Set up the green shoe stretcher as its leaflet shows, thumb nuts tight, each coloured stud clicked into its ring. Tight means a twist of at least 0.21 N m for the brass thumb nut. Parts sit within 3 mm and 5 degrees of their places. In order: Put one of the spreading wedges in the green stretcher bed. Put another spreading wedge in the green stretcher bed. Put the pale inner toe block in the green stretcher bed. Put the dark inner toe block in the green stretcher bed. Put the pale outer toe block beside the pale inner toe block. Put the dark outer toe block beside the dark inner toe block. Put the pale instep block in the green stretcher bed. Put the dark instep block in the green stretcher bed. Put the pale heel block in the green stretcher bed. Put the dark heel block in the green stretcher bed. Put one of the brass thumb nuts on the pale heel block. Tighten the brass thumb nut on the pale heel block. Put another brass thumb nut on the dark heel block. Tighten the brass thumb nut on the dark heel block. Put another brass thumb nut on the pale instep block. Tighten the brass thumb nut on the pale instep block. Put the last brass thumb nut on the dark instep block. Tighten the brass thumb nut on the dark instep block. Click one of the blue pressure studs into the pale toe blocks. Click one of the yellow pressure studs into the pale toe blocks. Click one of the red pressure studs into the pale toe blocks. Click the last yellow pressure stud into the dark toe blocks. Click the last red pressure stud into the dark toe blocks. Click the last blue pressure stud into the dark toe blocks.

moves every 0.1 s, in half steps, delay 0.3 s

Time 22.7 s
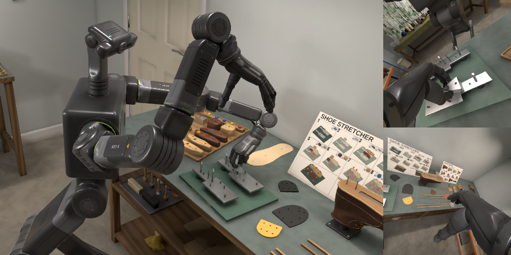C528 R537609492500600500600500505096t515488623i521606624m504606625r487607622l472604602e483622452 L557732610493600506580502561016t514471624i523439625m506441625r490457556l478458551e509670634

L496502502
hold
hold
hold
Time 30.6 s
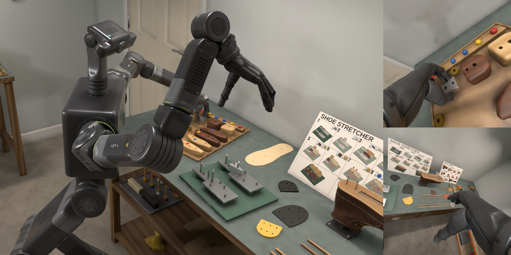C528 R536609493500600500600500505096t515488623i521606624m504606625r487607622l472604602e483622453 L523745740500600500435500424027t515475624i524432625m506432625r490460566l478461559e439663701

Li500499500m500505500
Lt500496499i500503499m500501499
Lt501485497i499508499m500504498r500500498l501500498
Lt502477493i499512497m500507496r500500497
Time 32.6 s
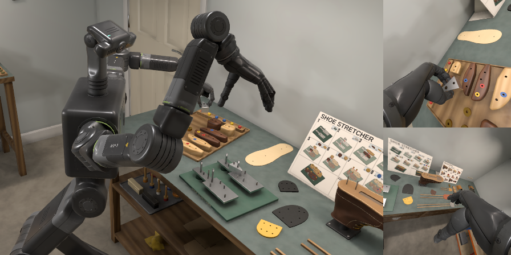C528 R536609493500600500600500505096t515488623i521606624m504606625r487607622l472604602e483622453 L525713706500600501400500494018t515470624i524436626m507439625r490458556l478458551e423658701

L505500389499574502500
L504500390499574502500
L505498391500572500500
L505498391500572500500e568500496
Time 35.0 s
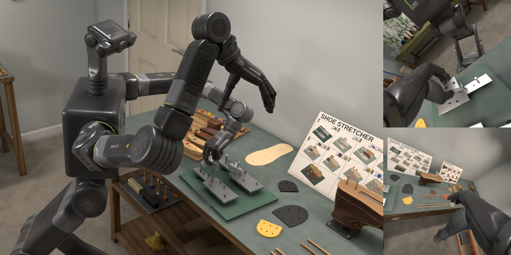C528 R537609492500600500600500505096t515488623i521606624m504606625r487607622l472604602e483622452 L530718593499600500583500555018t516470624i524435626m507439625r490457556l478458551e501663659

hold
L499498504
L498498506
hold
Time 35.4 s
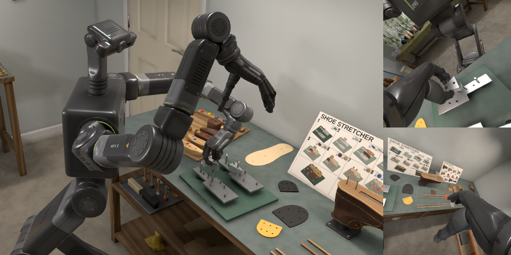C528 R536609492500600500600500505096t515488623i521606624m504606625r487607622l472604602e483622452 L530718593500600500583500556018t516470624i524435626m507439625r490457556l478458551e501663659

hold
hold
L498498499500502500500
L497500497500504503500
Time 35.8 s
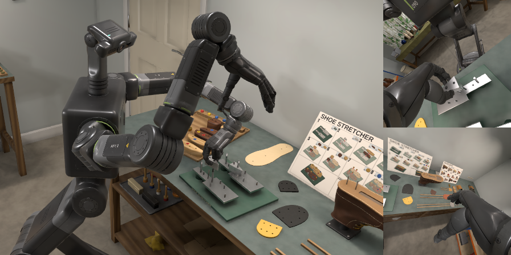C528 R536609492500600500600500505096t515488623i521606624m504606625r487607622l472604602e483622452 L530718594500600500583500556018t516470624i524435626m507439625r490457556l478458551e501663660

L497504497
L497506500
L499508502
L499508502
L497508500
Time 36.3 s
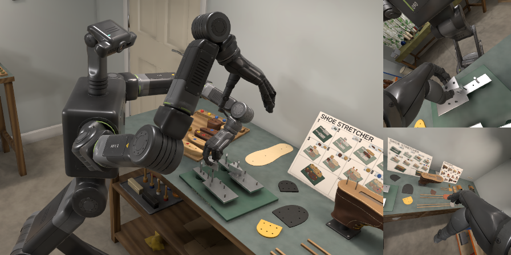C528 R536609492500600500600500505096t515488623i521606624m504606625r487607622l472604602e483622452 L530718593498600500584501554018t516470624i524435626m507439625r490457556l478458551e501663659

L497510500
L499510502t502478493m498510496
L499510502
L499508502
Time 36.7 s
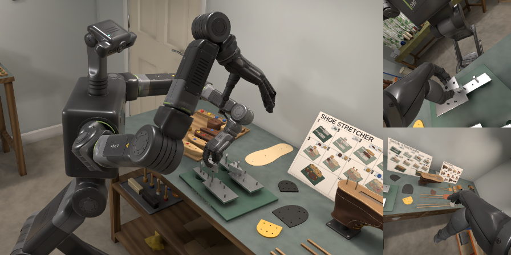C528 R536609492500600500600500505096t515488623i521606624m504606625r487607622l472604602e483622452 L530720593498600500584501554018t516470624i524435626m507439625r490457556l478458551e501664658

L499508502t502478492m500508496
hold
hold
L497496503
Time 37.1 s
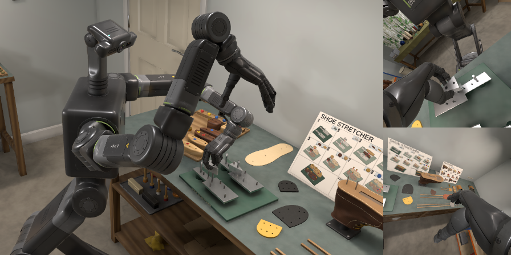C528 R537609492500600500600500505096t515488623i521606624m504606625r487607622l472604602e483622452 L530723593498600500584501554018t516470624i524435626m505440625r490457556l478458551e501666658

L497492503
hold
hold
hold
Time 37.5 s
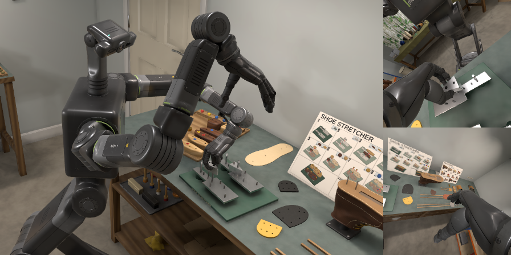C528 R536609492500600500600500505096t515488623i521606624m504606625r487607622l472604602e483622452 L530723593498600500584501554018t516470624i524435626m506440625r490457556l478458551e501666658

L497498500
L497500500
L497502500
L497504503t501479493
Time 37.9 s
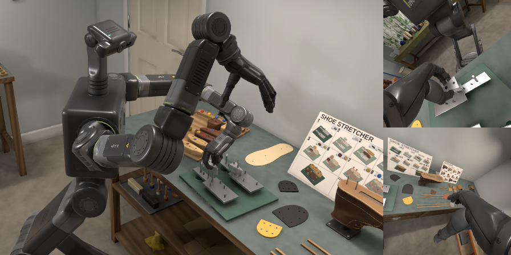C528 R537609492500600500600500505096t515488623i521606624m504606625r487607622l472604602e483622452 L530723593498600500584501554018t516470624i524435626m506440625r490457556l478458551e501666658

hold
L499502502
hold
hold
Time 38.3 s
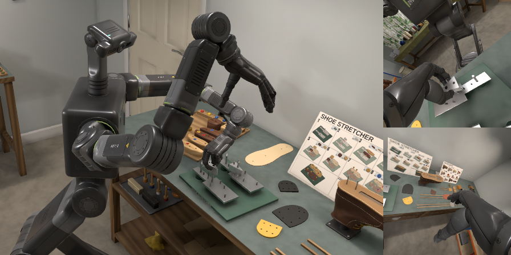C528 R537609492500600500600500505096t515488623i521606624m504606625r487607622l472604602e483622452 L530723593498600500584501554018t516470624i524435626m506440625r490457556l478458551e501666658

hold
L496500502
L496504502
L497508503
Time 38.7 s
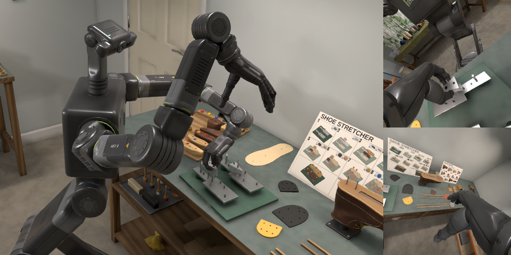C528 R537609492500600500600500505096t515488623i521606624m504606625r487607622l472604602e483622452 L530724593498600500584501554018t515470624i524435626m506439625r490457556l478458551e501666658

L499510502
L497512500
L497516500
L499522502e503506497
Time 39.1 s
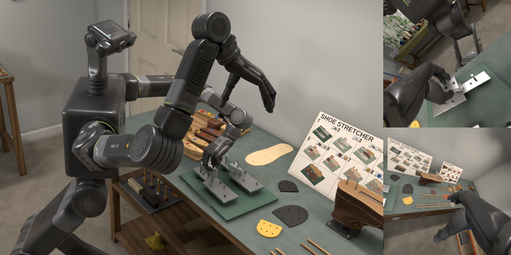C528 R536609492500600500600500505096t515488623i521606624m504606625r487607622l472604602e483622452 L530726594498600500584501554018t515470624i524435626m506439625r490457556l478458551e501667658

L499526502e503506497
L497526500
L497526500
L497524503
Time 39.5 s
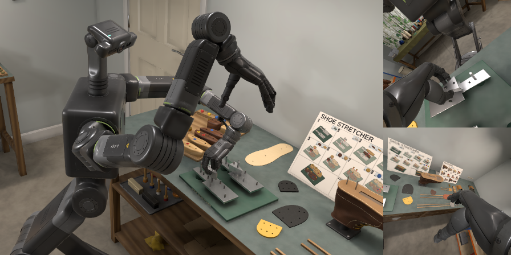C528 R537610492500600500600500505096t515488623i521606624m504606625r487607622l472604602e483622453 L530730594498600500584501554018t515470624i524435626m506439625r490457556l478458551e501669658

L497518503
L497508500
hold
hold
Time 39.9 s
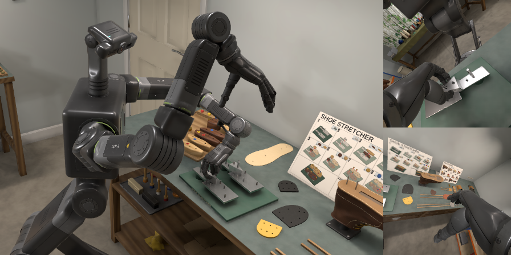C528 R537609492500600500600500505096t515488623i521606624m504606625r487607622l472604602e483622453 L530735594498600500584501554018t515470624i524436626m506439625r490457556l478458551e501671657

Lt501484495i499510497m500506498
Lt500494499i500504499m500502499
Lt500501500i500499500m500499500
L499498502t500501500i500498500m500499500
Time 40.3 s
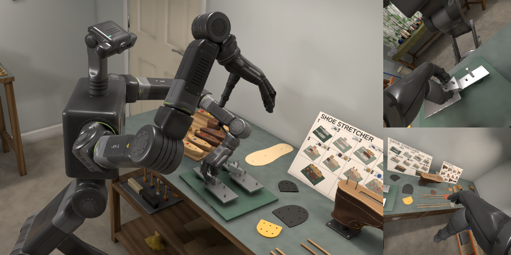C528 R537609492500600500600500505096t515488623i521606624m504606625r487607622l472604602e483622453 L530736593498600500584501554018t515470624i524436626m506439625r490457556l478458551e501672657

Lt500501500i499498500m500498500
Lt500501500i500497500m500497500
Lt500505500i500495500m500493500r500501501l500501501
Lt500510500i500490500m500488500r500500503
Lm500488500r500501504l501502505
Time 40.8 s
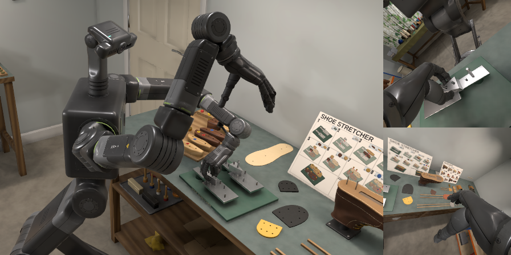C528 R536609492500600500600500505096t515488623i521606624m504606625r487607622l472604602e483622453 L530736593498600500584501554023t515473625i523433626m506437625r490457556l478458551e501672657

Lr500502507l501501504
Ll501502504
Lr500501504l500500504
Lr500500502
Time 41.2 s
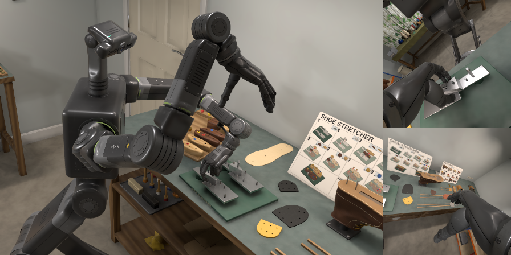C528 R536609492500600500600500505096t515488623i521606624m504606625r487607622l472604602e483622453 L530736593498600500584501554042t515482625i524424626m506425625r490458559l478460554e501672657

Lr500500502l500500502
L499494502l501500501
L499470502
L496440505
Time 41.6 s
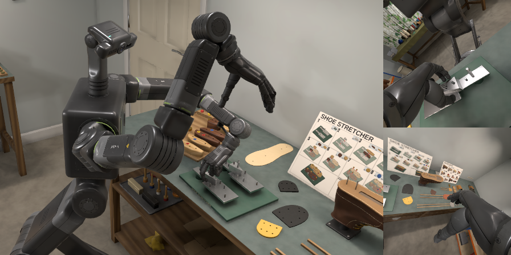C528 R536609492500600500600500505096t515488623i521606624m504606625r487607622l472604602e483622453 L530736593498600500584501554045t515483625i524423626m506423625r490460565l478461558e501672657

L493412518500498500500e493454525
L490404538500496500500e480450541
L481430577500490500500e458462569
L472466614500486500500e434482591
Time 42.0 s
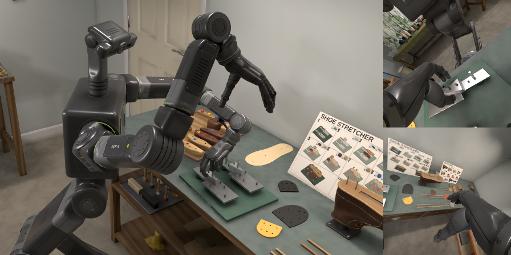C528 R537609492500600500600500505096t515488623i521606624m504606625r487607622l472604602e483622453 L529728594498600500584501554045t515483625i524423626m506423625r490460566l479461559e501669658

L468492639500484500500e421494598
L469498640500484500500e416496589
L468502639500484500500e413496579
L468504636500484500500e411498569
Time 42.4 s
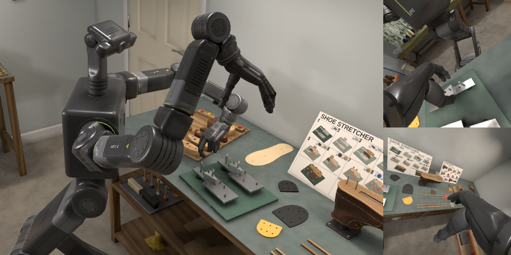C528 R536609492500600500600500505096t515488623i521606624m504606625r487607622l472604602e483622452 L525717614499600500579501561045t515483625i524423626m506423625r490460566l479461559e489662675

L469516634501484498500e415502557
L470528630501486498500e425504545
L472550611502488501500
L478566590502490501500
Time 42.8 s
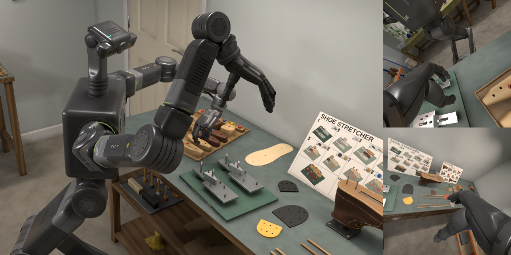C528 R536609492500600500600500505096t515488623i521606624m504606625r487607622l472604602e483622453 L520717638500600499572501569045t515483625i524423626m506423625r490460566l479461559e476661687

L488570557
L493562528501496498500
L497538507
hold
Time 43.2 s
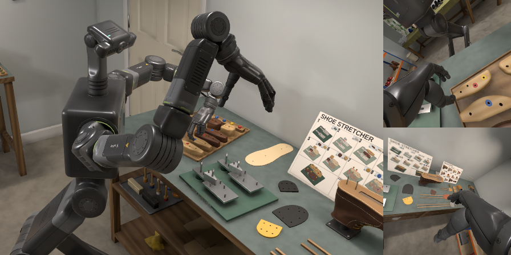C528 R536609493500600500600500505096t515488623i521606624m504606625r487607622l472604602e483622453 L515728659500600500566501575045t515483625i524423626m506423625r490460566l479461559e464663694

hold
hold
hold
hold
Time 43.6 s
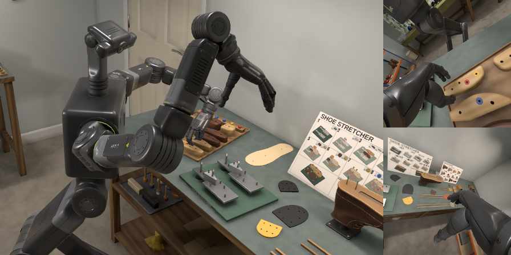C528 R536609492500600500600500505096t515488623i521606624m504606625r487607622l472604602e483622453 L514735662500600500566500576045t515483625i524423626m506423625r490460566l479461559e463666694

L500498497
hold
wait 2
L492506504
L485514509
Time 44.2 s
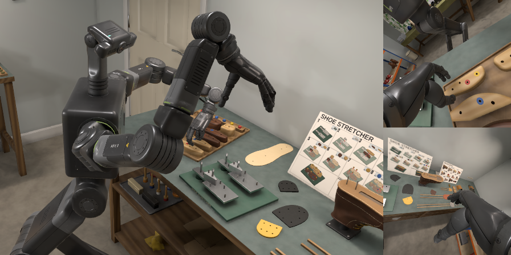C528 R536609492500600500600500505096t515488623i521606624m504606625r487607622l472604602e483622453 L515735661500600500566500576045t515483625i524423626m506423625r490460566l479461559e463666694

L481522511
L485528509
L491532505
L496530502
L498526499
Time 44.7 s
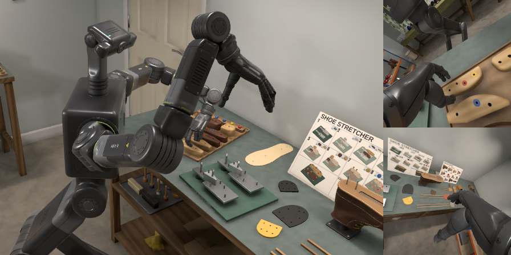C528 R536609492500600500600500505096t515488623i521606624m504606625r487607622l472604602e483622453 L513738663500600500565500576045t515483625i524423626m506423625r490460566l479461559e461667695

L498520499
L498510499
hold
hold
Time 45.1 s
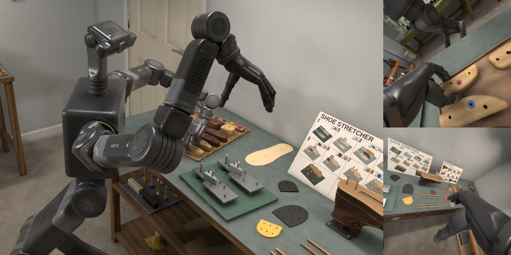C528 R536609492500600500600500505096t515488623i521606624m504606625r487607622l472604602e483622453 L511744663500600500565500576045t515483625i524423626m506423625r490460566l479461559e461669694

hold
Lt500494500i500506500m500505500
hold
Li500506500
Lt501498500i500502500m501500500
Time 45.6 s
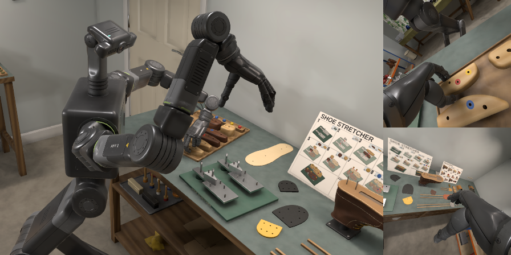C528 R536609492500600500600500505096t515488623i521606624m504606625r487607622l472604602e483622453 L511746663500600500566500576045t515483625i524423626m506423625r490460566l479461559e462669694

Lt501489498i499507499m500504499r500500499l500500499
Lt502479495i499511497m500509497r500500497l500500497
Lt502473492i499514496m499512496
Li499514496r500500497
L498482499500498500500t503473492i498515496m500512496r500500497l501499498e497488503
L500454497l501499498e496478505
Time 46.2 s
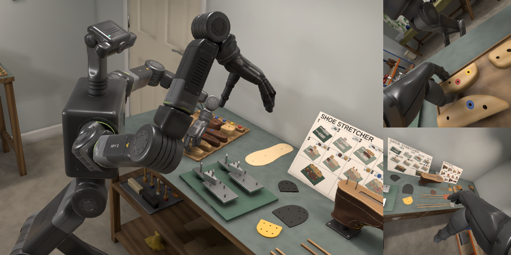C528 R536609492500600500600500505096t515488623i521606624m504606625r487607622l472604602e483622453 L511746663500600500565500576037t515479625i524427626m506427625r490460565l479461558e462669694

L505418494500492500500r500500497l501499498
L510390485500482500500l500500498
L517384473500466500500r500499497l500500498
L528390456500448500500
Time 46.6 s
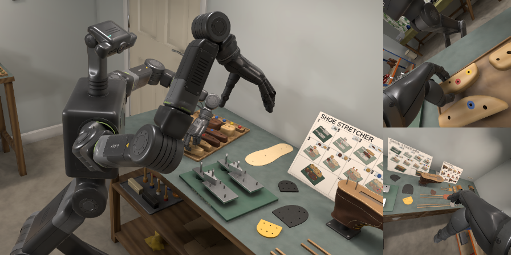C528 R536609493500600500600500505096t515488623i521606624m504606625r487607622l472604602e483622453 L511742663500600500565500576036t515478624i523428625m506427625r490460561l479460555e461667695

L537416445500434500500r500499498l500499498
L542444439500428500500
L543470440500426500500e489490504
L543486440498424499500r499499499l500499499e489490504
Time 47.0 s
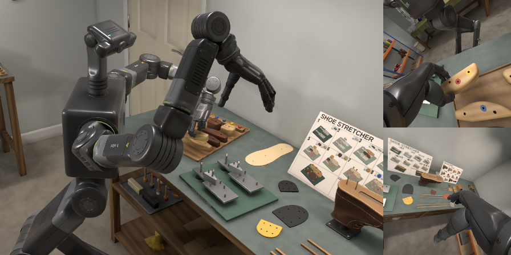C528 R536609492500600500600500505096t515488623i521606624m504606625r487607622l472604602e483622452 L515721658500600500547500588036t515478624i523428625m507427625r490459558l479460553e457662696

L543494437498422499500e493494502
L542498439498424499500e500496500
L543498437500424500500e506492499
L543500437501424498500
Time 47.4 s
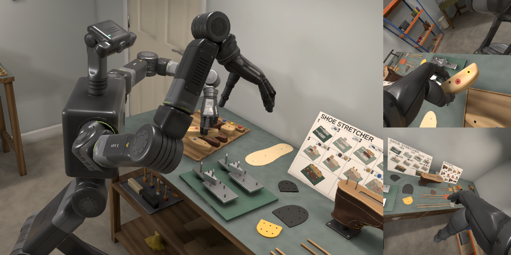C528 R536609492500600500600500505096t515488623i521606624m504606625r487607622l472604602e483622452 L525713645500600500492500600036t515478624i523428625m507427625r490458557l478458551e455660697

L542500439501426498500
L541498440500428497500
L541498440500428497500
L543498440500428497500
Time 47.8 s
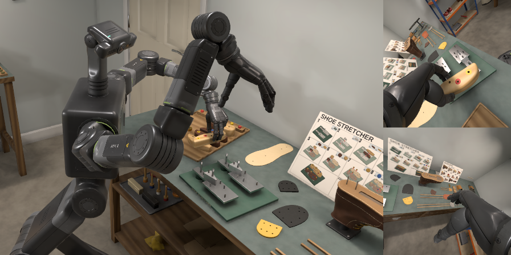C528 R536609492500600500600500505096t515488623i521606624m504606625r487607622l472604602e483622453 L532713635499600500449499586036t515478624i523428625m507427625r490458556l478458551e457658697

L542498441500428500500
L543498440498424499500
L545498438500424497500e593494436
L543496437500424497500
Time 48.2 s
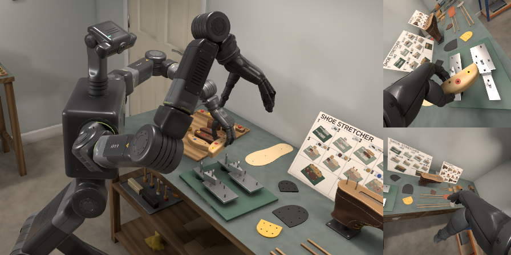C528 R536609492500600500600500505096t515488623i521606624m504606625r487607622l472604602e483622453 L541713623500600500414500552036t515478624i523428625m507427625r490458556l478458551e467657693

L543496437501424498500
L542496439500424500500
L539508442500426500500
L536530449498434499500e567518395
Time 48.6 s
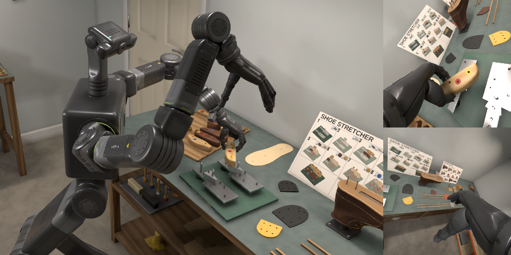C528 R537609492500600500600500505096t515488623i521606624m504606625r487607622l472604602e483622453 L550713611500600500400500503036t515478624i523428625m507427625r490458556l478458551e485656680

L526554462498450499500e548528412
L514562480500472500500
L501554496
L497530503
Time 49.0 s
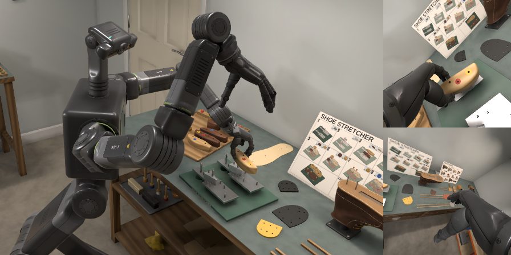C528 R537609492500600500600500505096t515488623i521606624m504606625r487607622l472604602e483622453 L558716599500600500411500455036t515478624i523428625m507427625r490458556l478458551e501658660

L497508503
hold
hold
hold
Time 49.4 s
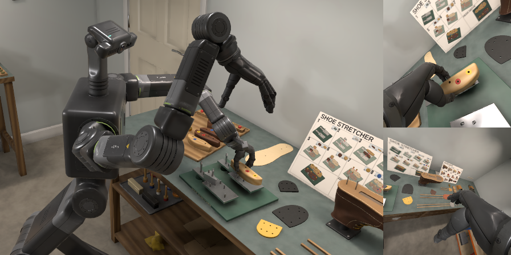C528 R537609492500600500600500505096t515488623i521606624m504606625r487607622l472604602e483622452 L560726596499600500417499445036t515478624i523428625m507427625r490458556l478458551e504664653

hold
L497498503
L498498506
hold
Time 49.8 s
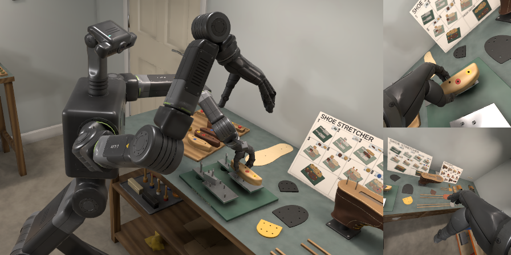C528 R536609492500600500600500505096t515488623i521606624m504606625r487607622l472604602e483622452 L560726596499600500417500445036t515478624i523428625m507427625r490458556l478458551e504664653

hold
hold
L494500501497500495500
L492504501495502493500
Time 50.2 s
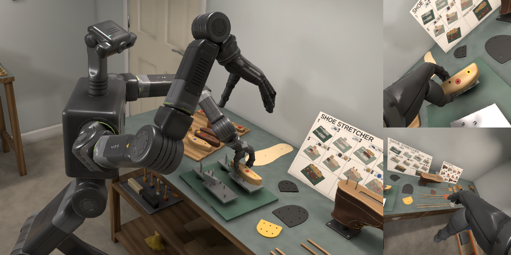C528 R536609492500600500600500505096t515488623i521606624m504606625r487607622l472604602e483622452 L560727597499600500417500445036t515478624i523428625m507427625r490458556l478458551e504664653

L493508502495502496500
L497510503
L500512503
L500512503
L499510502
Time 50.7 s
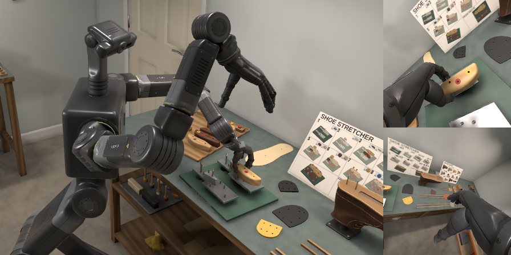C528 R536609492500600500600500505096t515488623i521606624m504606625r487607622l472604602e483622452 L559728597502600498416501446036t515478624i523428625m507427625r490458556l478458551e503665655

L499508502
L499506502
L500506503
L499506502
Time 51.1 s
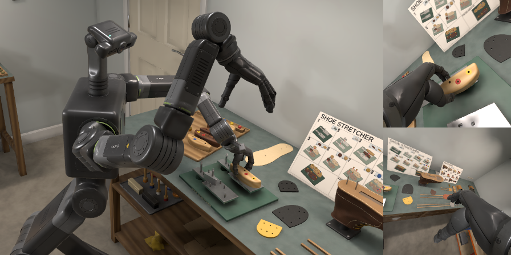C528 R537609492500600500600500505096t515488623i521606624m504606625r487607622l472604602e483622452 L559731597502600498416500445036t515478624i523428625m507427625r490458556l478458551e503666655

L499506502
hold
hold
hold
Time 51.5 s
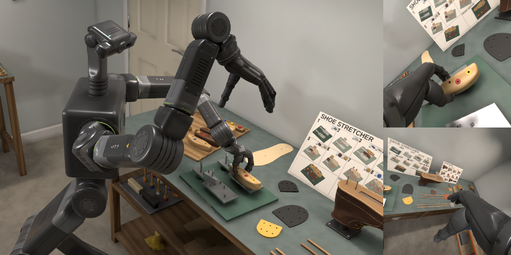C528 R536609492500600500600500505096t515488623i521606624m504606625r487607622l472604602e483622452 L560732597502600498416500445036t515478624i523428625m507427625r490458556l478458551e503667655

L499502502
L499508502
L497510500
L496508502
L496506502
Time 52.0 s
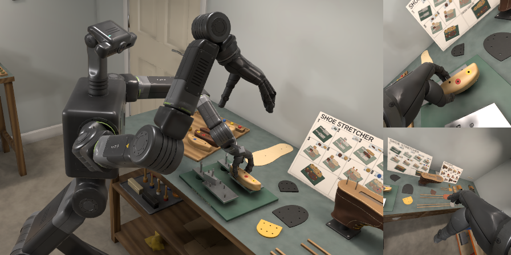C528 R536609492500600500600500505096t515488623i521606624m504606625r487607622l472604602e483622452 L560733597502600498416500445036t515478624i523428625m507427625r490458556l478458551e503668654

L499504502e501498498
Le501496498
L499498502
Li500515497m499512497r500499499
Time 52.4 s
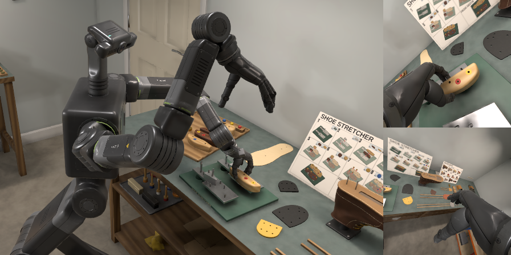C528 R537609492500600500600500505096t515488623i521606624m504606625r487607622l472604602e483622452 L560736597502600498416500445036t515478624i523428625m507427625r490458556l478458551e503669654

hold
hold
Lt501487497i499508498m500506498
Lt500501500i499500500m500501500r500501500
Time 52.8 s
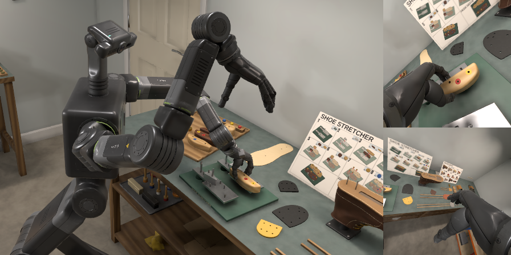C528 R536609492500600500600500505096t515488623i521606624m504606625r487607622l472604602e483622452 L560736597502600498416500445036t515478624i524428625m506427625r490458556l478458551e503669654

Li499499500m500499500
Lt500501500i499498500m500498500
Lt500501500i500498500m500498500
Lt500502500i500497500m500497500
Lt500506500i500495500m500495500r500501504l500501503
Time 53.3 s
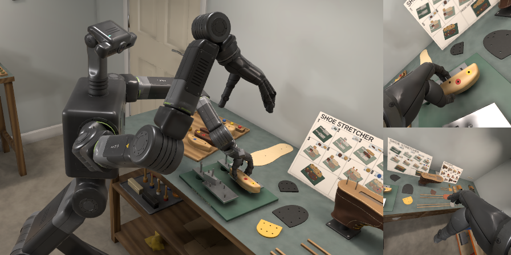C528 R537609492500600500600500505096t515488623i521606624m504606625r487607622l472604602e483622452 L560736597502600498416500445040t515481624i524426626m506426625r490458556l478458551e503669654

Lt500505500i500496500m500497500r500501503
Lt500503500r500501507l501502506
Ll500501503
L499484502r500500503l501502503
L499456502r500500502l501501503
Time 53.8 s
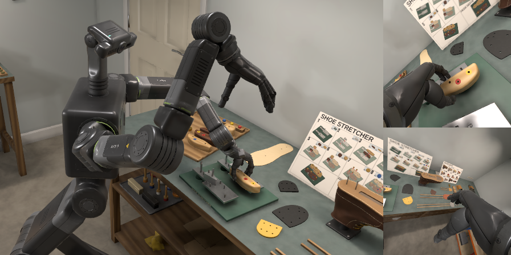C528 R537609492500600500600500505096t515488623i521606624m504606625r487607622l472604602e483622452 L560736597502600497416500445050t515486624i524421626m506421625r490459560l478459554e503669654

L495424509r500500502
L491400524500498500500r500500502e491446527
L480410556501494498500r500500502l500500501e477448548
L467446594501492498500e455466574
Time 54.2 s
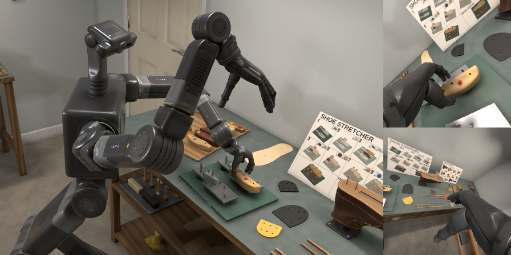C528 R537609492500600500600500505096t515488623i521606624m504606625r487607622l472604602e483622452 L560729597502600497416500446050t515486624i524421626m506421625r490460564l479461558e503666655

L456480624501490498500e435486594
L455496636502488501500e422496599
L455498636502488501500e416498591
L453500634503488500500e408498585
